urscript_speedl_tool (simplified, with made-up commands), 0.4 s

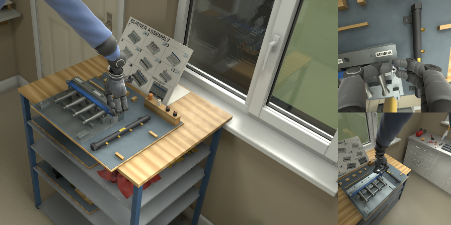R -106 1144 1416, 0 100 0, 57 0 -82, 3, tips 0 -16 159, 15 7 158, -15 13 161. Base. Camera 2131, 7 62 78, 99 -12 0

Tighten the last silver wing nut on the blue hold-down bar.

speedl(in_tool([-0.022, -0.004, -0.036, 0.00, 0.00, -0.37]), a=5)
rq_move(229)
set_thumb([0.000, -0.011, 0.002])
set_index([0.000, 0.027, 0.005])
set_middle([0.000, 0.015, 0.000])
set_base([0.000, 0.000, 0.000])
